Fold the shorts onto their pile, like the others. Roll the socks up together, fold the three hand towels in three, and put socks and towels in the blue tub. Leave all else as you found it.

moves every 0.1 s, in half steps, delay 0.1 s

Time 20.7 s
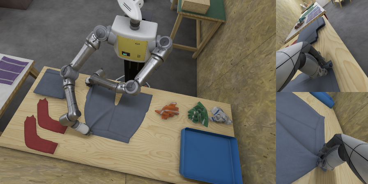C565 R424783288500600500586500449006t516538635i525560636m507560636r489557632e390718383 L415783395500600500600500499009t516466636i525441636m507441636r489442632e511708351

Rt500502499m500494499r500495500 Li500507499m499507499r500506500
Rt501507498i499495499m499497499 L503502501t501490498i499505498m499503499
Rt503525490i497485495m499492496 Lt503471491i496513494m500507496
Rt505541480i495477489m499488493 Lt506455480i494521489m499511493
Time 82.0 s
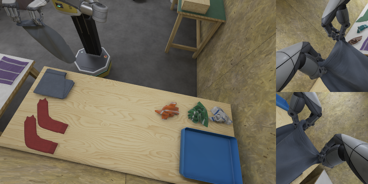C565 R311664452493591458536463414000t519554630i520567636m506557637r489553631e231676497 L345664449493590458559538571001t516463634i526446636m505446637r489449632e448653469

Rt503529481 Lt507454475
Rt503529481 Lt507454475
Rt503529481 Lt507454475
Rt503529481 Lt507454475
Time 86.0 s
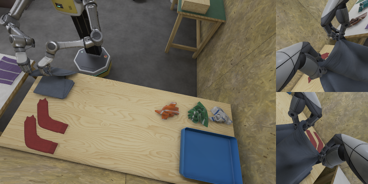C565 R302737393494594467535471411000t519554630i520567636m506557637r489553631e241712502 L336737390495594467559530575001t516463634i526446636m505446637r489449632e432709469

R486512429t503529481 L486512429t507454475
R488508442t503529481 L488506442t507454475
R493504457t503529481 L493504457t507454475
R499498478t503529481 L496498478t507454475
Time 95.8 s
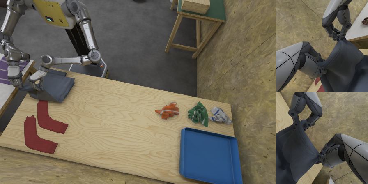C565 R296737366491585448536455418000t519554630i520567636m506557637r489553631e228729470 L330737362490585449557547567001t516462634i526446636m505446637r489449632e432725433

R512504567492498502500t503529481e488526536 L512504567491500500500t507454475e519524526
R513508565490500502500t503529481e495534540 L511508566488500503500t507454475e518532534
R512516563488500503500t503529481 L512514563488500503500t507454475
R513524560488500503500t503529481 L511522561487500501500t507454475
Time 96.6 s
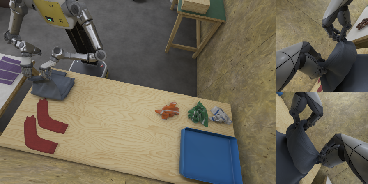C565 R301744390489576436537444426000t519554630i520567636m506557637r489553631e227744489 L334743386489576436556558559000t516462634i526445636m505446637r489449632e438739449

R509538553487500501500t503529481 L509538553488500503500t506454475e515534555
R510538555487500501500t503529481e508530565 L510538555487500501500t506454475e513534556
R510540555488500503500t503529481 L510538555487500501500t506454475e514530558
R509540553488500503500t503529481 L509540553488500503500t506455475e513528556
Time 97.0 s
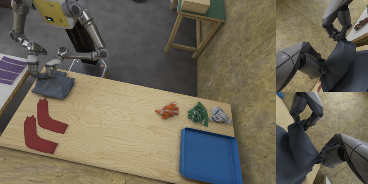C565 R303752401488570430538438431000t519554630i520567636m506557637r489553631e229751503 L336751397488570430555564554000t516462634i526445636m505446637r489449632e442746461

R510542550487500501500t503529481 L509542551488500503500t506455475e512524554
R510544549487500501500t503529481 L508544549489500501500t506455475
R509546547488500503500t503529481 L507546548489502501500t506455475
R508548545488500503500t503529481 L508546545488502503500t506455475
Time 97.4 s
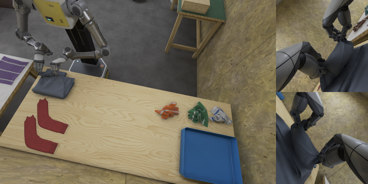C565 R305760412486563424539433437000t519554630i520567636m506557637r489553631e232757517 L338760408487564424554569548000t517462634i526445636m505446637r489449632e444751473

R506542537490498502500t503529481 L506540537490500502500t506455475
R504532527494498501500t503529481 L504532527492500502500t506455475
R501518515496500500500t503529481 L503518516t506455475
Rt503529481 Lt506455475
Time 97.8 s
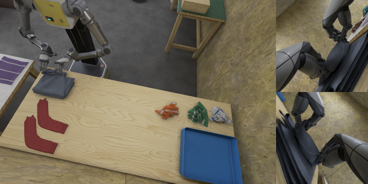C565 R306770420486557419541429442000t519554630i520567636m506557637r489553631e234759528 L339769416486557419553573542000t517462634i526445636m505446637r489449632e446754482

Rt503529481 Lt506455475
Rt503529481 Lt506455475
Rt503529481i501472487 Lt506455476
R501498502504500498500t502521488i502476490m500488493r500504500e497496493 L501500502502500499500t504463483i494520490m500511492r500496500
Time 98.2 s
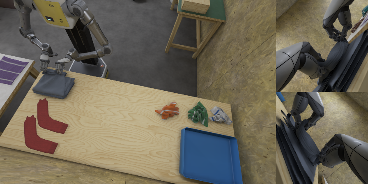C565 R306770420486557419541429443000t520554630i521567636m506557637r489553631e234759528 L339769416486557419553573542000t517462634i526445636m505446637r489449632e446754482

R501498502506500499500t498498499i502491496m501505499r500513501 L501500502506500499500t501486495i498500499m501495498r500488501
R501498502511500499500t496478504i500505499m500514499r500517500 L504500503510500498500t499507499i499485499m501484498r500484500
R500498504514500498500t495472505i499508500m500518500r500512500 L504502505514500496500t498512500i500482500m501485499r500482500
R502498508516500497500t495470505i500509500m500515498r500510499 L503500507516500497500t497515501i499483499m501485499r500488499e504496494
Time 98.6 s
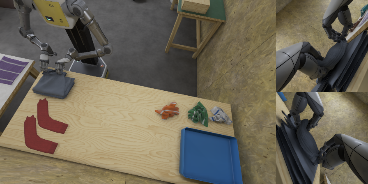C565 R306770420486562423540432438006t518544631i525567635m506565636r489567632e234759528 L340770416487562422554570546010t517462633i525436636m506435636r489436632e446754482

R502498510516500497500t498487501i500505500m500506499 L502498510516500497500i499491499m500493500
R501498513516500497500t500498500i500501500m500500499r500504500 L501498513516500497500t500502500i499499499m500498499
R501500517516500497500 L501500517516500497500t500499500i500502500m500501500r500499500
R504500522516500497500 L503498521517500499500t500497500i501499500m499500500
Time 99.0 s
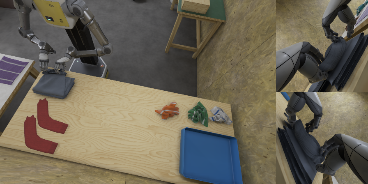C565 R306770422488571431539439431032t515526634i525574635m506575635r489574631e233758527 L340771418488571430556563554033t515474634i524425635m507425635r489426631e447753481

R505498524516500497500 L505498524517500499500t501491499i500501500m500501500r500503500
R505498524517500499500 L505498524516500497500t501485497i500505499m500503499
R504500522517500499500 L505498524516500497500t501483495i499508498m500505498
R505500524514500498500 L503498525514500496500t500490497m500504499r500502500
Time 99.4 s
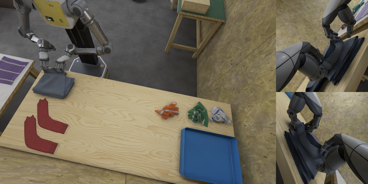C565 R307771427490579440538447424031t515527634i525574635m506574635r489574631e233758527 L341771423489579440557555561019t516463632i525428635m506427635r489429631e447753482

R506498528513500499500 L505500529512500497500t499499500i500501500r500502500
R506498531511500499500 L504500531512500497500t498505502i500498501m500499501
R505498529510500498500 L505500529512500497500t498506502i500497501r500502500e501502502
R505498529510500498500 L505498529511500499500t499505502m500499501e501500502
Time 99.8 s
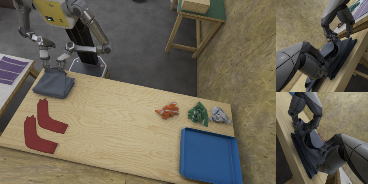C565 R308771433491585448537454419031t515527634i525574635m506574635r489574631e233758528 L342772429491585448558547566014t517460632i524430634m506430634r489431631e447754484

R505498529510500498500 L506498528509500500500e502500508
R505498524508500498500 L505498524508498498500t498510502i501498501m500497501r500494500e499502507
R504498518506502499500 L502498519505500497500i501498501e497502504
R502500510 L501498511e498502501
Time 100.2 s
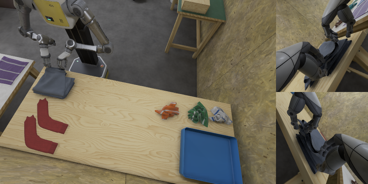C565 R309771439492588453536459416031t515527634i525574635m506574635r489574631e233758529 L343771435492588453558542569024t516468634i525428635m506428635r489429631e448754485

Lt500502500e500502500
hold
hold
R497486499506500499500t500499500i500502500m500502500r500502500 L501486497507498501500
R495472494514502496500t500498500i500503500m500503500r500503500 L504472489515496499500t499503500i500497500m500497500r500497500
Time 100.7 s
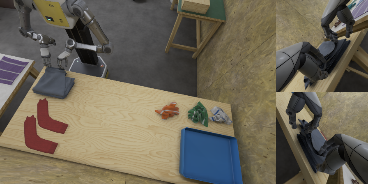C565 R309772439492589455536460416031t515527634i525574635m506574635r489574631e233759529 L343772436492589454559541570029t515472634i525427635m506426636r489426631e447754485

R488452484520502495500e496492435 L507454477522494499500
R479440474524504495500e491486416 L511440466523494498500
R467438463524504495500t500499500e485476407 L516438450522494496500
R459444451522504496500e476466412 L523446436522494496500
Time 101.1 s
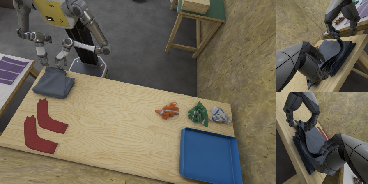C565 R307763436494594466533470411035t514525634i525577635m506577635r489577631e232757518 L345763431494594466556531577035t514475634i525424635m506423636r489423631e444753476

R454450444519504498500 L527450430521496497500
R453452443514504498500 L528452427516496497500
R451454443513502499500 L530456426513496499500e516444440
R451456443513502499500 L528456427511496499500e517442443
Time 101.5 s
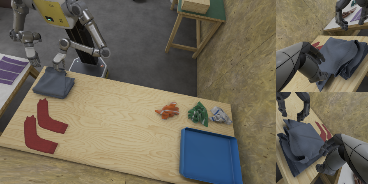C565 R297753425496598481530483406036t514525634i525577635m506577635r489577631e227749501 L350753417497598481554518582035t514475634i525424635m506423636r489423631e445744460

R451456443512502497500 L528456427511496499500
R451456443512502497500 L528456427511496499500
R450456442510504498500 L528456427510496498500
R450456442510504498500 L528456427510496498500
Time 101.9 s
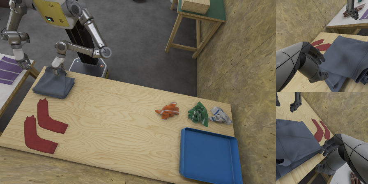C565 R286743411498600491528492404036t514525634i525577635m506577635r489577631e219736488 L357743399498600491552509585035t514475634i525424635m506423636r489423631e449729447

R450456442510502498500 L530456426511496499500
R454458444508502498500 L529458429509498500500
R463466455506502499500 L524466442506498499500
R472474469504502498500 L516474459504498498500
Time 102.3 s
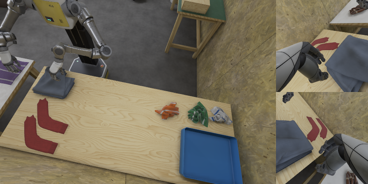C565 R277735400500600498527498404036t514525634i525577635m506577635r489577631e217728481 L362736386499600498550502586035t514475634i525424635m506423636r489423631e450721442

R484484485 L509484481502498499500
hold
hold
hold
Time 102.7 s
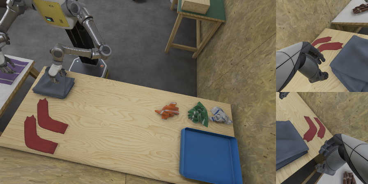C565 R273732396500600500526500403036t514525634i525577635m506577635r489577631e216725479 L364732380500600501549500587035t514475634i525424635m506423636r489423631e450717439

R501500502
hold
L498500501
R501500502
L501500502
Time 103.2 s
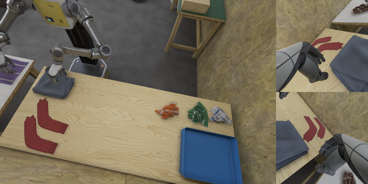C565 R273732396500600500526500403036t514525634i525577635m506577635r489577631e216725479 L364732380500600500549500587035t514475634i525424635m506423636r489423631e449717439

hold
hold
R499498503
B501503500
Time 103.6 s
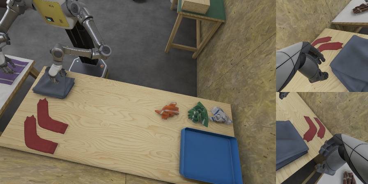C565 R273732396500600500526500403036t514525634i525577635m506577635r489577631e216725479 L364733380500600500549500587035t514475634i525424635m506423636r489423631e450718439

B505511500
B510522500
R508500498501500502500 B515534500
B518544500
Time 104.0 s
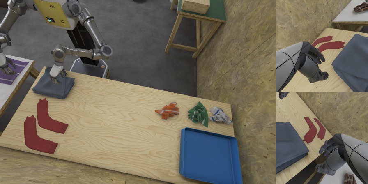C565 R277732392501600500526500403036t514525634i525577635m506577635r489577631e220725476 L369732376500600500549500587035t514475634i525424635m506423636r489423631e454718436

B522552500
B524557500
R499496503 B525559500
B525559500
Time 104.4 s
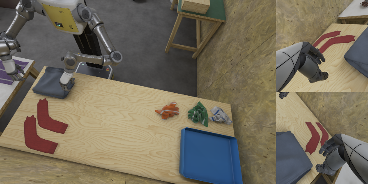C565 R299732379500600500526500403036t514525634i525577635m506577635r489577631e240725463 L391733363500600500549500587035t514475634i525424635m506423636r489423631e473718424

B524556501
B521551501
B518543500
B514533500
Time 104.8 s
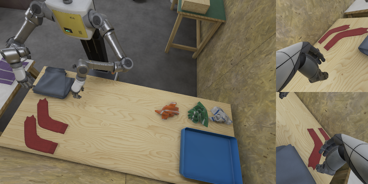C565 R321732365500600500526500403036t514525634i525577635m506577635r489577631e261725449 L412733349500600501549500587035t514475634i525424635m506423636r489423631e495718410

B509521500
B505510500
B506505500
B514507500
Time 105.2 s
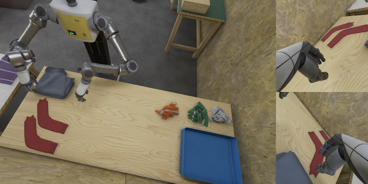C565 R328732360500600500526500403036t514525634i525577635m506577635r489577631e270725444 L419733344500600500549500587035t514475634i525424635m506423636r489423631e504718404

B525513500
B535518500
B543522501
B548525501
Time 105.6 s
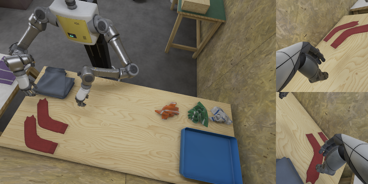C565 R331732348500600500526500403036t514525634i525577635m506577635r489577631e274725433 L423733332500600500549500587035t514475634i525424635m506423636r489423631e507718393

B549526500
B548525500
B544523500
B537519500
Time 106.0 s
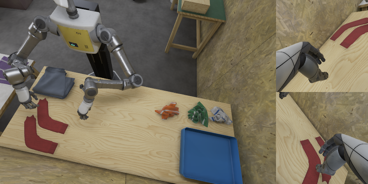C565 R339732325500600500526500404036t514525634i525577635m506577635r489577631e281725411 L430733309500600500549500587035t514475634i525424635m506423636r489423631e514718372

B528515500
B518510501
hold
hold
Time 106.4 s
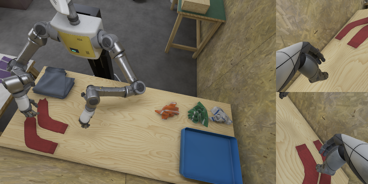C565 R343732313500600500526501404036t514525634i525577635m506577635r489577631e285725397 L435733298500600501549500587035t514475634i525424635m506423636r489423631e519717358

hold
hold
hold
hold
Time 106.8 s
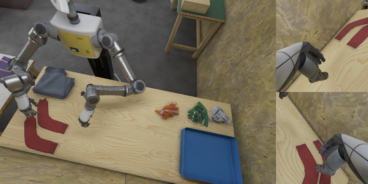C565 R342732315500600500526500404036t514525634i525577635m506577635r489577631e285725397 L434732299500600500549500587035t514475634i525424635m506423636r489423631e519718358

hold
hold
hold
hold
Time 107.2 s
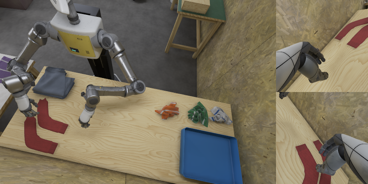C565 R343732314500600500526500404036t514525634i525577635m506577635r489577631e285725397 L434733299500600500549500587035t514475634i525424635m506423636r489423631e519718358

hold
R501504502 L501504502
R501516502e501518497 L501516502e497518499
R501534502e501536497 L499534503e496536497
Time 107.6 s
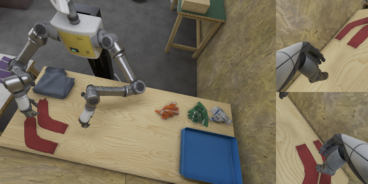C565 R343734314500600500526500404036t514525634i525577635m506577635r489577631e285726397 L434734299500600500549500587035t514475634i525424635m506423636r489423631e519719358

R499548503e502548499 L499548503e497548499
R499552503e504550503 L500552500e496550502
R501546502e503546501 L501546502e498546501
R501538502e501540497 L502538504e497542499
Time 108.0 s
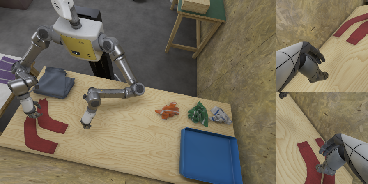C565 R343744314500600500526500404036t514525634i525577635m506577635r489577631e286734398 L434744298500600501549500587035t514475634i525424635m506423636r489423631e519727359

R499532503e500538496 L501532502e498538496
R499522503e501530493 L499522503e497530493
hold
R501498502
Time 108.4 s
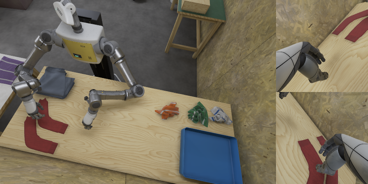C565 R343750314500600500526500404036t514525634i525577635m506577635r489577631e285742397 L434750299500600500549500587035t514475634i525424635m506423636r489423631e519735358

hold
hold
hold
R490502498500506500500 L485502492
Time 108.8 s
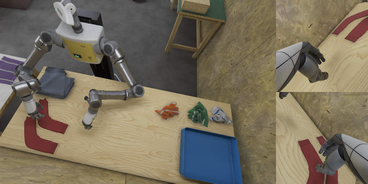C565 R343750314500600500526500404036t514525634i525577635m506577635r489577631e285742397 L434750299500600500549500587035t514475634i525424635m506423636r489423631e519735358

R479506497500512500500 L465506481
R464510495500520500500 L443508472
R456514492500526500500 L428512465
R453516489500530500500 L421512460
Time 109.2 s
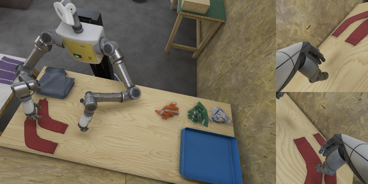C565 R337751313500600500516500401036t514525634i525577635m506577635r489577631e285743398 L425752294500600501549499587035t514475634i525424635m506423636r489423631e513736354

R453514489500530500500 L420514458
R453514489498532501500 L421514460498498501500
R453514489498532501500 L421514460
R454514491500532500500 L421514460
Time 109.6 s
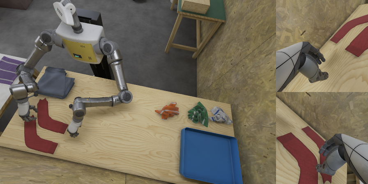C565 R326755310501600500490500401036t514525634i525577635m506577635r489577631e285745401 L406756283500600501548499588035t514475634i525424635m506423636r489423631e492736345

R454514491501532502500 L424514461
R456516490499534503500 L427514462
R457516489499534503500 L428514461
R461516492500534500500 L432516463498498501500
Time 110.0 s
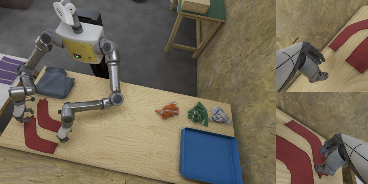C565 R317759307500600500469500405036t514525634i525577635m506577635r489577631e286747401 L392759276500600501548499588035t514475634i525424635m506423636r489423631e480735341

R463514493500534500500 L435516466
R466514494499534503500 L441514468
R470514492499534503500 L446512470
R475514494501534502500 L452514474
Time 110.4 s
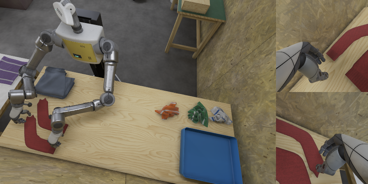C565 R309762305500600500446500416036t514525634i525577635m506577635r489577631e288749401 L378762268501600501548499588035t514475634i525424635m506423636r489423631e464732339

R480512494500534500500 L458514476
R485512496498534501500 L466514479496498502500
R488514497499534503500 L470514483
R492520497501530502500 L470520483
